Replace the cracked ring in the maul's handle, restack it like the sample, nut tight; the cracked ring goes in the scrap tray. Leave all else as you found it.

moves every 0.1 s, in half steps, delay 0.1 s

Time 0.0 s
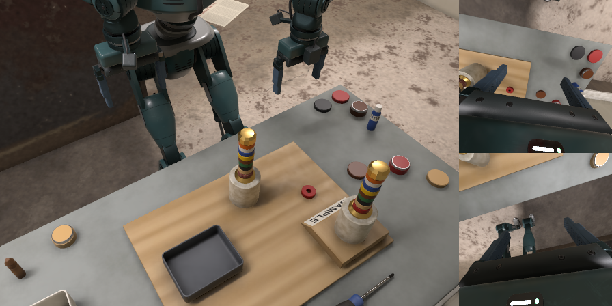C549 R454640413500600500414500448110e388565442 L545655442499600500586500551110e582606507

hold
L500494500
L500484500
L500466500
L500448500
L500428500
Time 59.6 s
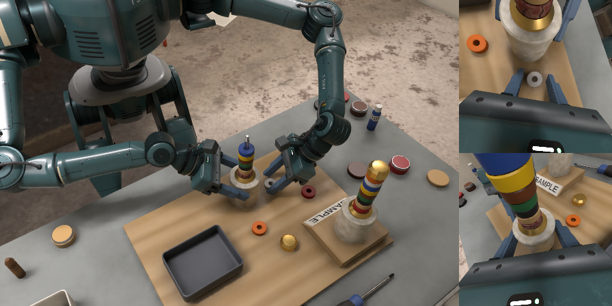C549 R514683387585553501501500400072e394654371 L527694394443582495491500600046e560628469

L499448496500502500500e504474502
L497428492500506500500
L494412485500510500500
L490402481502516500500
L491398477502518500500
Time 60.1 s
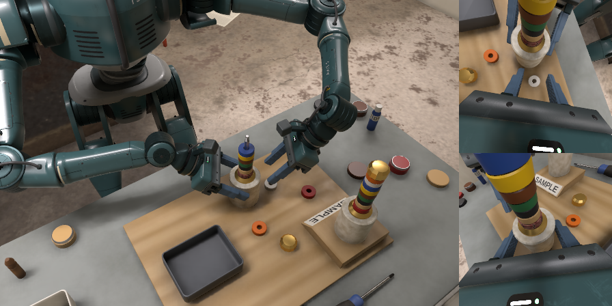C549 R514683387585553501501500400072e394653371 L526678392443582497495501600046e561622468

L489398474500520500500
L489402478500520500500
L484412482500518500500e485462458
L473438487500512500500
L461470493500508500500
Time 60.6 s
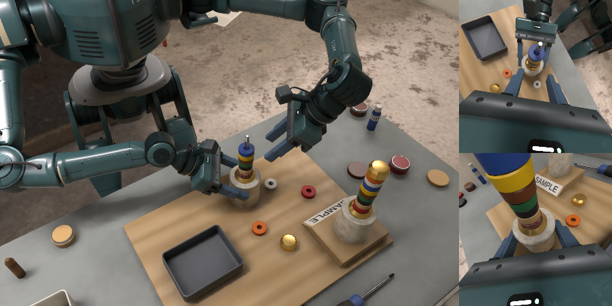C549 R514683387585553501501500400072e394653371 L523651386443582507513500599046e558613457

L449498502
L447518507
L461526507
L479524503
L492514501
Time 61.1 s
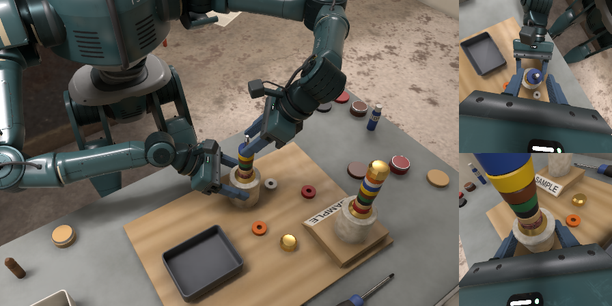C549 R514683387585553501501500400072e394653371 L511651387444582509516500599046e557613455

hold
hold
L502500500500500502460
L502500500500500502460
L500500500500500500460
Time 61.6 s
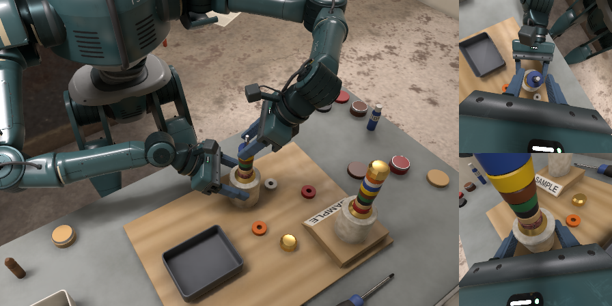C549 R514683387585553501501500400072e394653371 L510652387443582509516500599039e557614455

L500500500500500500466
hold
hold
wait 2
L500490500
L500474500
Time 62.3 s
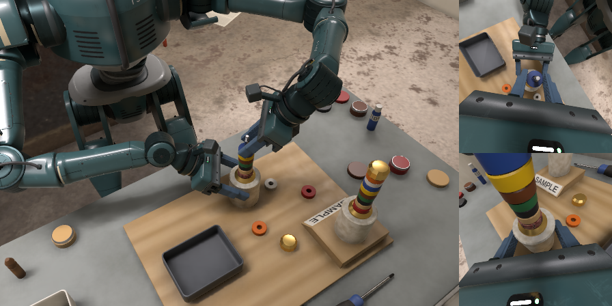C549 R514683387585553501501500400072e394653371 L510652387443582509516500599032e557614455

L500450500
L500434500
L506438497
L517448492500498500500e495470493
L540472485500494500500e497480496
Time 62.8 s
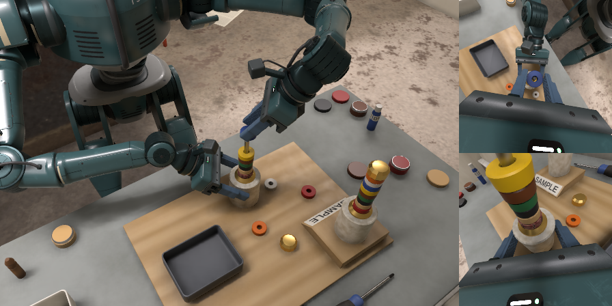C549 R514683387585553501501500400072e394653371 L512638386443582509516500599032e557609454

L557496479500492500500
L559526477502490500500
L547552480500488498500
L532578486500488498500
L519596492500488500500
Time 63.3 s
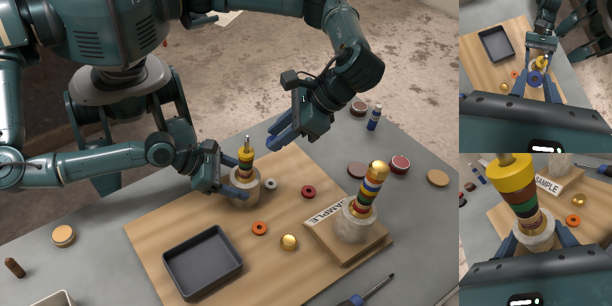C549 R514683387585553501501500400072e394654371 L525644381443582504507500600032e556609453

L511604495500486500500
L507604495498486500500
L509602495498488500500
L508604497500488500500e499534504
L506602497500490498500
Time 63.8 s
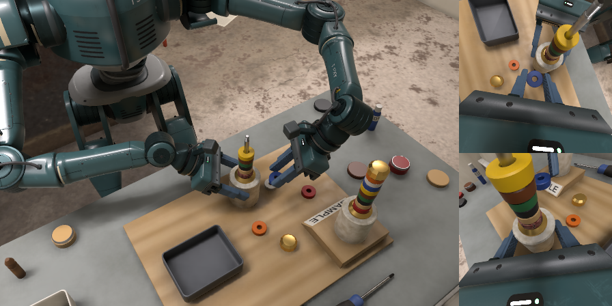C549 R514683387585553501501500400072e394653371 L528672379442582497495500600032e558621456

L502592496500492498500
L502574498
L502552500
L500532500
L500518500
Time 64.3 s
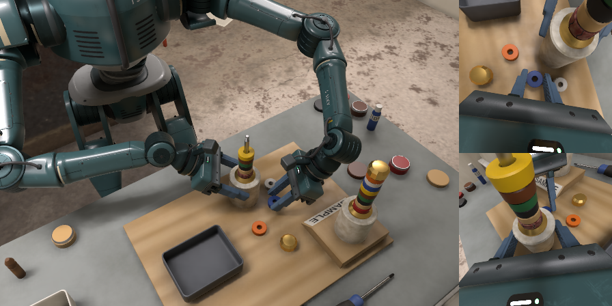C549 R514683387585553501501500400072e394653371 L528692379443582495490499600032e556629455

L500506500
L500502500500500500514
hold
hold
hold
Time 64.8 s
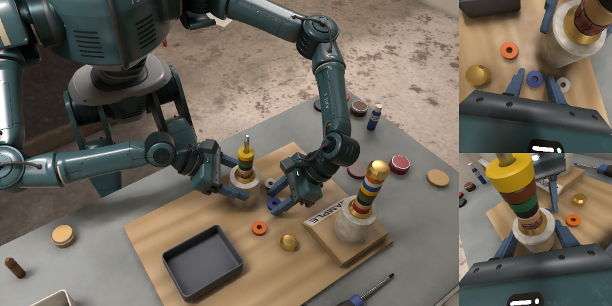C549 R514683387585553501501500400072e394653371 L528694379443582495490500600046e556630455

hold
hold
L500488500
L500474500
L498452502500502500500
L496432503500506500500
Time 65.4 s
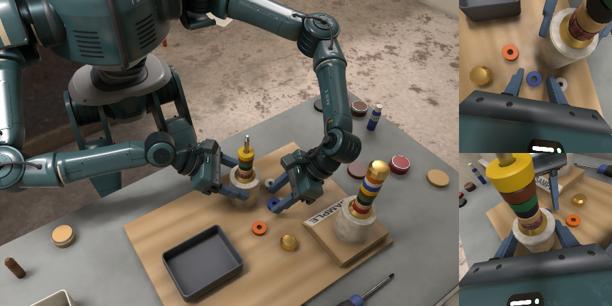C549 R514683387585553501501500400072e394653371 L528691379443582495490500600046e556629455

L493416509500512500500
L488406513500516500500e506456501
L486402514500518502500
L486402514500520502500
L484408514500520500500
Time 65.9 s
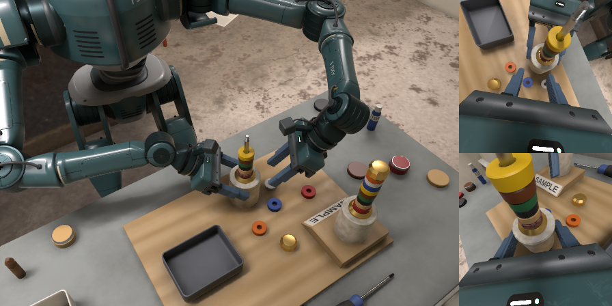C549 R514683387585553501501500400072e394653371 L526666382443582502503500600046e558619456

L478416513500520500500
L468446514502514500500
L458474513502508500500
L448502510
L449520508
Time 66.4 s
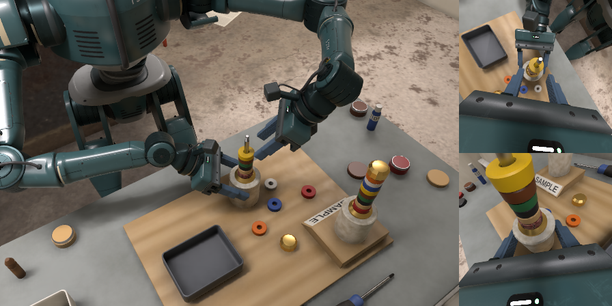C549 R514683387585553501501500400072e394653371 L517650386444582510516500599046e557613455

L463526507
L481522504
L494512501
L500504500
hold
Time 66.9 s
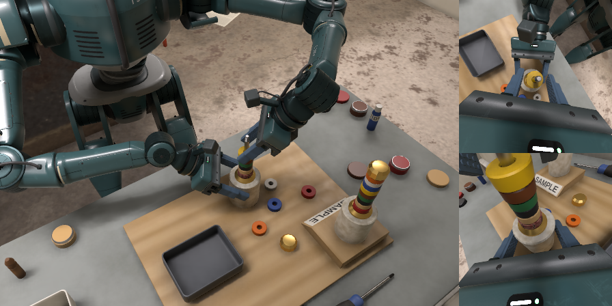C549 R514683387585553501501500400072e394653371 L510655387444582510516499599046e557615455

L500500500500500500460
L500500500500500500460
L500500500500500500460
hold
hold
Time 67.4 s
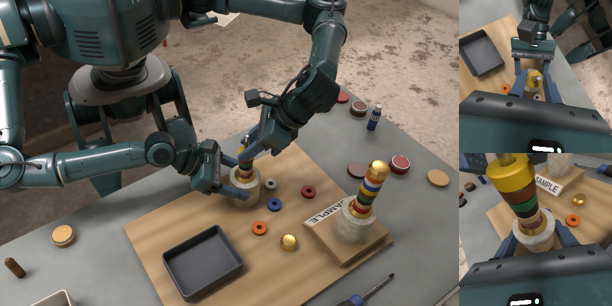C549 R514683387585553501501500400072e394653371 L510655387444582510516499599033e557615455

hold
L500488500
L500472500
L500448500e498474498
L500428500e498466500
L504426502e498466502
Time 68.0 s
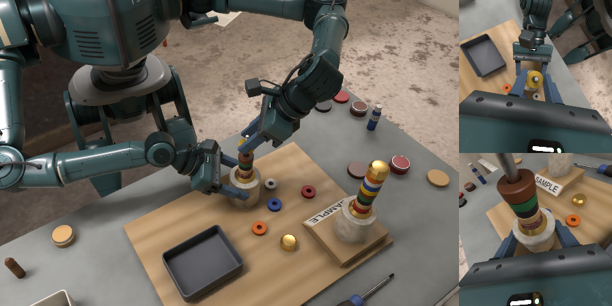C549 R514683387585553501501500400072e394653371 L510647387444582510516500599033e557613455

L507436511e501478508
L519460529500496500500e510490530
L532488548500492502500e521498559
L537518557500490502500e523512571
L537544555500488500500
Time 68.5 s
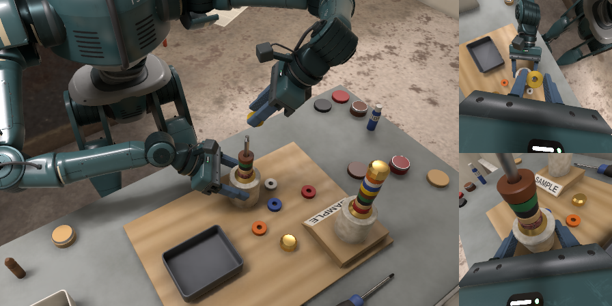C549 R514683387585553501501500400072e394653371 L514636393443582508513500599033e559607461

L531574542500488500500
L522594531500488500500
L517604524502486500500
L515606522500486500500
L516606520500488498500
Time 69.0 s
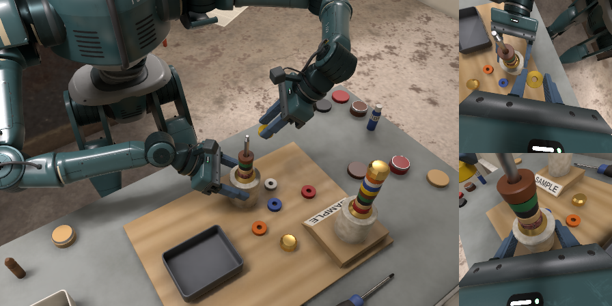C549 R514683387585553501501500400072e394653371 L522659404442582500500500600033e563615478

L516602520500488498500
L512602518500490500500e499518520
L508598513500492500500e499516508
L505580507
L502558502
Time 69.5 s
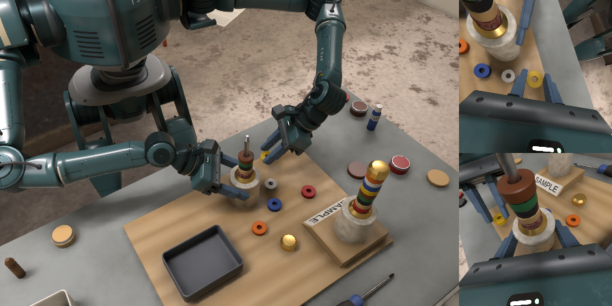C549 R514683387585553501501500400072e394653371 L525687409443582495491499600033e563622484

L502534502
L500518500
hold
L500502500500500500513
hold
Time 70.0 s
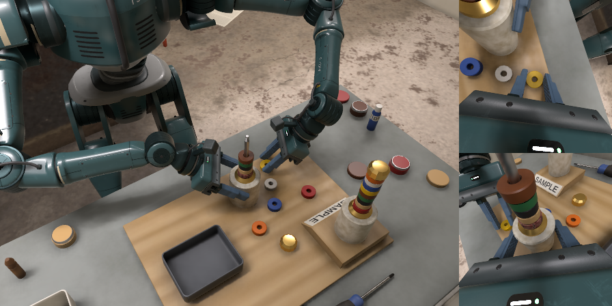C549 R514683387585553501501500400072e394653371 L525693409443582495491500600033e562624483

hold
hold
hold
hold
L500488500
L500472498
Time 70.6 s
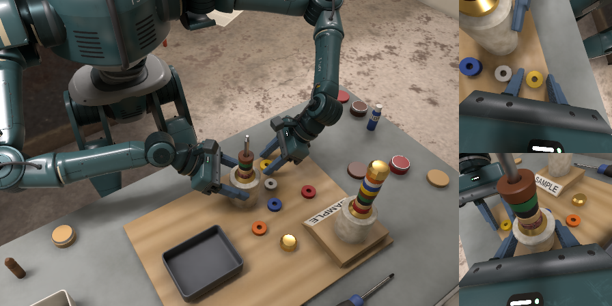C549 R514683387585553501501500400072e394653371 L525693409443582495491499600046e562625483

L499450490500502500500
L497430477500506500500
L495418461500512500500
L495414447500516500500
L493416441500518500500e493478429
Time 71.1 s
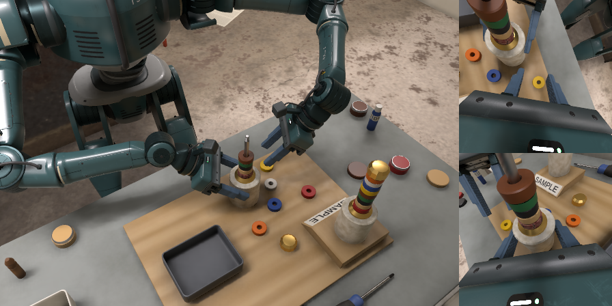C549 R514683387585553501501500400072e394653371 L525679404443582497495500600046e563621480

L493416441500520500500e488474422
L491418442500520500500e485470426
L488428448500516500500
L477450463500512500500
L463474477500508500500
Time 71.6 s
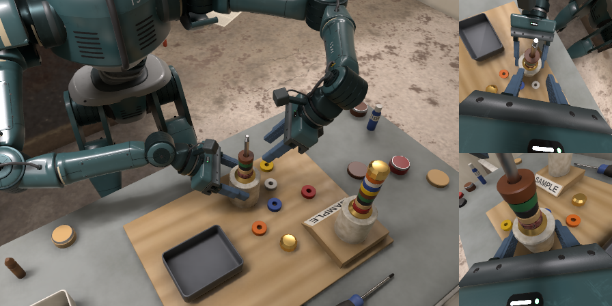C549 R514683387585553501501500400072e394654371 L522655388443582508514500599046e559615460

L451502492
L445520503
L461526507
L479522505
L492514501
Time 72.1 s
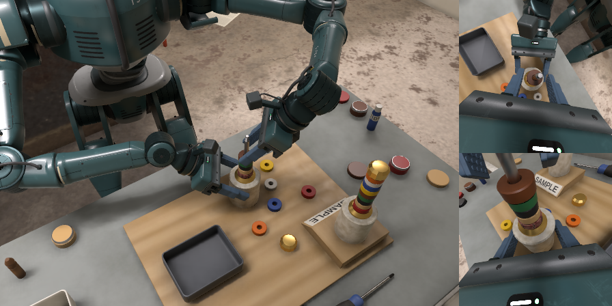C549 R514683387585553501501500400072e394654371 L511657387444582510516500599046e557615455

L498506500
hold
L502500500500500500460
L502500500500500500460
L500500500500500500460
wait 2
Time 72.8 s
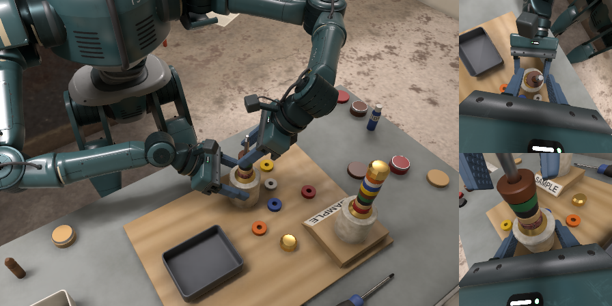C549 R514683387585553501501500400072e394654371 L510658387444582509516500599046e557616455

L500500500500500500461
hold
hold
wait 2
L500488500
L500474500
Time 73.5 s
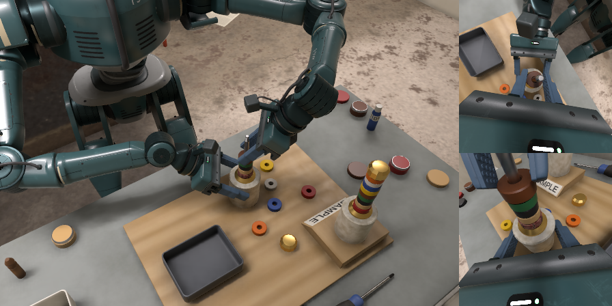C549 R514683387585553501501500400072e394654371 L510658387444582509516500599032e557616455

L500450500
L500432500
L500422500
L502424502e496462498
L513444512e502474512
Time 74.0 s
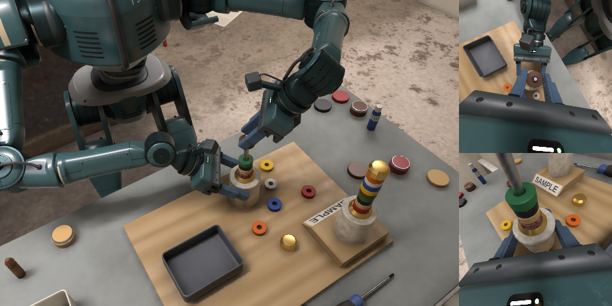C549 R514683387585553501501500400072e394654371 L510644387444582509516500599032e557611454

L527470524500496502500e510488530
L545494540500492502500e518502549
L554514549500490500500
L552544547500490500500
L547570540500488500500
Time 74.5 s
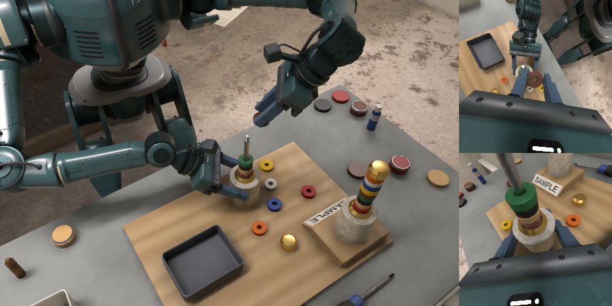C549 R514683387585553501501500400072e394654371 L519637395443582506511500599032e560608464

L538586533502488500500
L533592528502488498500
L531594526500488498500
L531594526500488500500
L531594526500490500500e501514538
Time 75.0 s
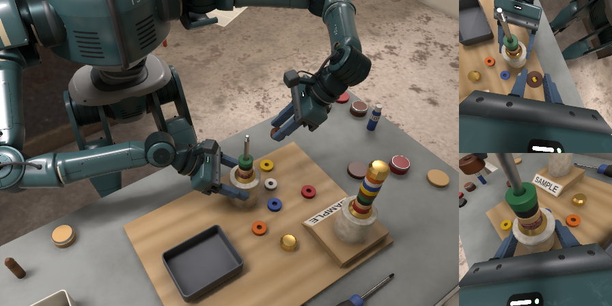C549 R514683387585553501501500400072e394654371 L529657403443582501501499600032e563616479

L529594526500490500500
L524590519498490500500
L518590514500492498500
L509570507
L504550502
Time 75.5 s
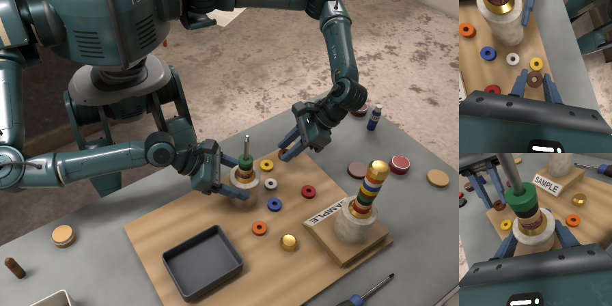C549 R514683387585553501501500400072e394653371 L536685410443582495491500600032e563622485

L500530500
L500518500
hold
L500502500500500500514
hold
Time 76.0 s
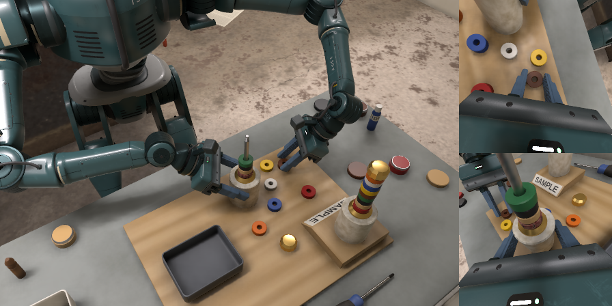C549 R514683387585553501501500400072e394653371 L537693410443582495490500600032e562624484

hold
hold
hold
hold
L500488500
L498472500
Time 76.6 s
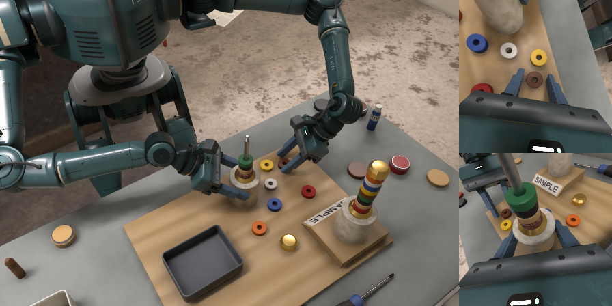C549 R514683387585553501501500400072e394653371 L537693410443582495490500600046e562624484

L495452489500502500500
L489434476500506500500
L477424461500512500500
L471422446500516500500
L467424439500518502500e493480425
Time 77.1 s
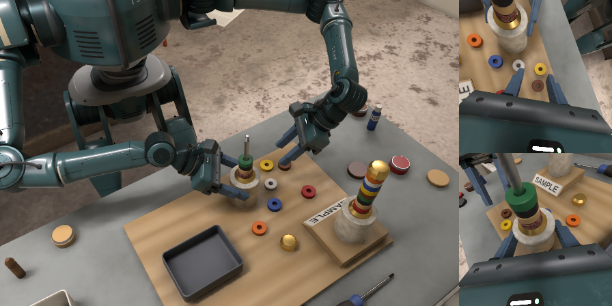C549 R514683387585553501501500400072e394653371 L533677404443582498497500600046e563621481

L466422437500518502500e489474424
L465424441500518500500
L463432445500518500500
L457454458500514500500
L449478475500508500500
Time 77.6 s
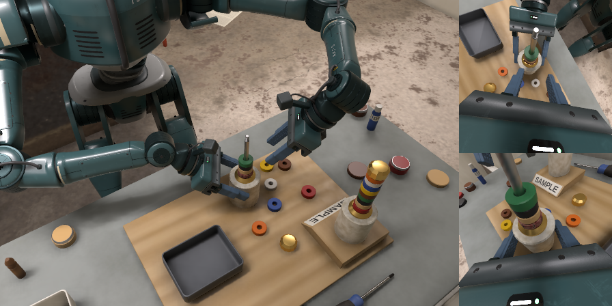C549 R514683387585553501501500400072e394653371 L524658388443582508514500599046e559615460

L443502491
L441520503
L459528507
L479524503
L494514501500502500500
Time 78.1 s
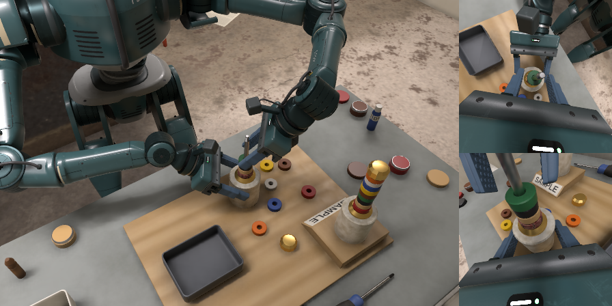C549 R514683387585553501501500400072e394653371 L511660387444582509516500599046e557616455

hold
hold
L500500500500500500460
L500500500500500500460
L500500500500500500460
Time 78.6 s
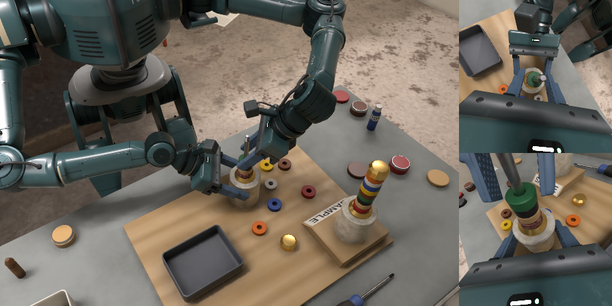C549 R514683387585553501501500400072e394653371 L510662387444582510517499599042e557617455

hold
hold
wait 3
L500486500
L500470500
Re502500500 L500446500e500474502
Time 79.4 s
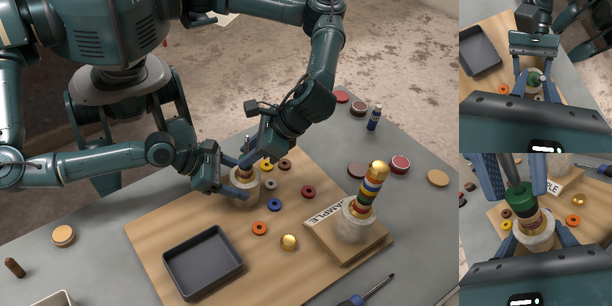C549 R514683387585553501501500400072e394653371 L510660387444582510517499599030e557616455

L500426500e498466498
L502410500e497464496
L504414501500500502500e496466498
L513436508500498502500
L528462520500496500500
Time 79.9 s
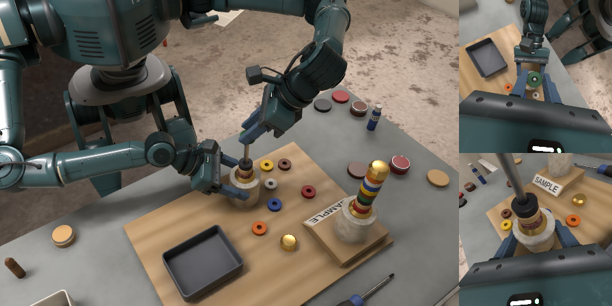C549 R514683387585553501501500400072e394653371 L511641387444582510517500599030e557608454

L550490533500492500500
L567512543500490500500
L571544545502490500500
L563570540500490500500
L556586537500488500500
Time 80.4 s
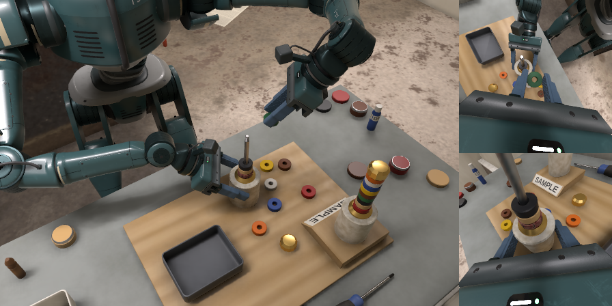C549 R514683387585553501501500400072e394654371 L523638395443582506510500599030e561609466

L550588533500488500500
L551590531500488498500
L551590531500488498500e503518539
L548592532500488500500e501514536
L548592532500490500500
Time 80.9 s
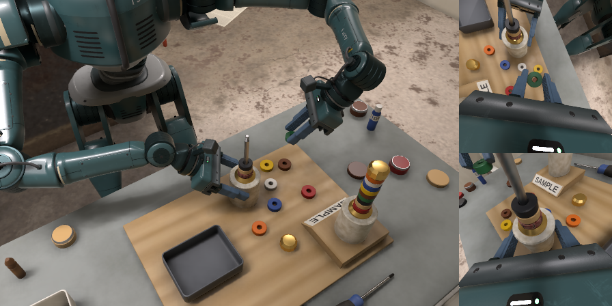C549 R514683387585553501501500400072e394653371 L539664405443582499498500600030e563617480

L541592525500492500500
L530590518500492498500
L517576510
L507558505
L502536500
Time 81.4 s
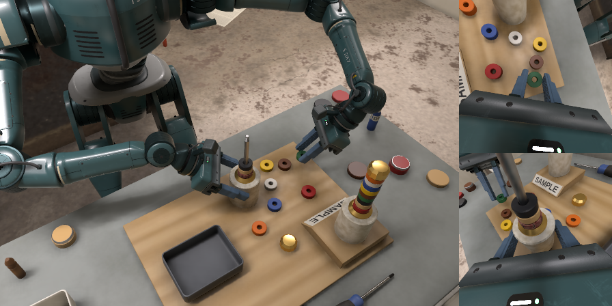C549 R514683387585553501501500400072e394653371 L548688411443582495490500600030e562622484

L500518500
hold
L500502500500500500516
hold
hold
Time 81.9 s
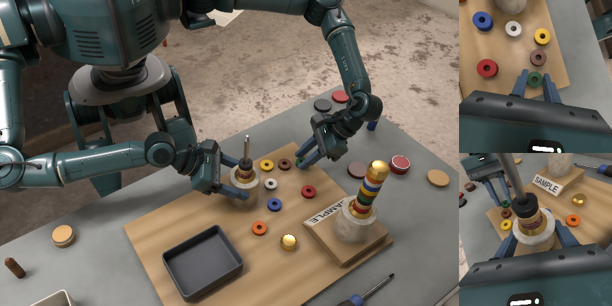C549 R514683387585553501501500400072e394653371 L548694411443582495490500600032e562624483

hold
hold
hold
L498488500
L496472498
L489452489500502500500
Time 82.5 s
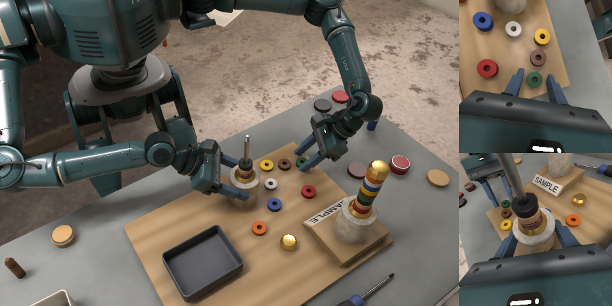C549 R514683387585553501501500400072e394653371 L548693411443582495490500600046e562624483

L479436477500506500500
L461430459500512500500
L449430445500516500500e499480447
L443434440500518500500
L443434440500518500500
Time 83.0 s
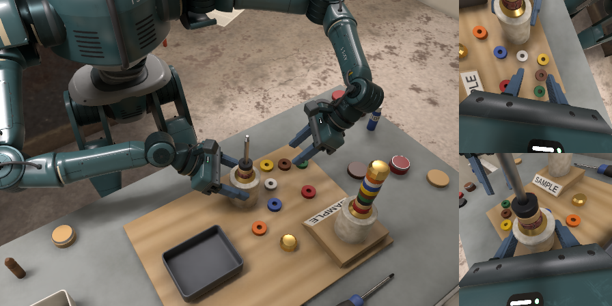C549 R514683387585553501501500400072e394654371 L540676403443582499498500600046e562620477

L441434440500516502500
L441438442500516502500
L437456454500514500500
L433478469500510500500
L433502489
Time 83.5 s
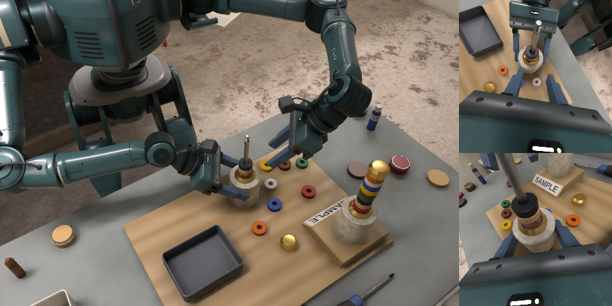C549 R514683387585553501501500400072e394654371 L526661389443582507513500599046e559616458

L437520502
L457526507
L479524503
L492514501
L498504500
